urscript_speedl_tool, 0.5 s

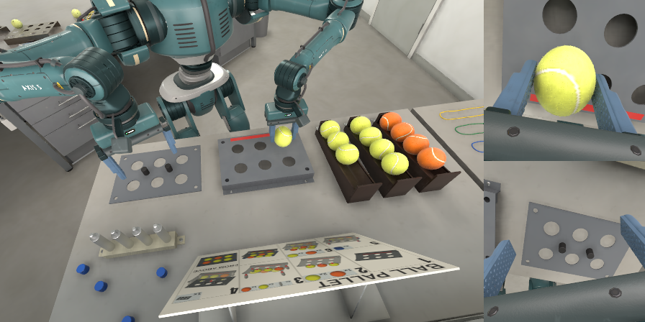R -232 387 316, 0 100 0, -82 0 -57, 110. L 99 521 503, 0 100 0, -99 0 -13, 56. Base. Camera 626, -4 79 62, 100 6 0

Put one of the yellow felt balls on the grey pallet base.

speedl(in_tool([0.000, 0.000, 0.000, 0.00, 0.00, 0.00]), a=5) # right
rq_move(0) # right
speedl(in_tool([0.067, 0.224, 0.015, -0.01, -0.02, 0.00]), a=5) # left
rq_move(128) # left
set_base([0.000, 0.000, 0.000])
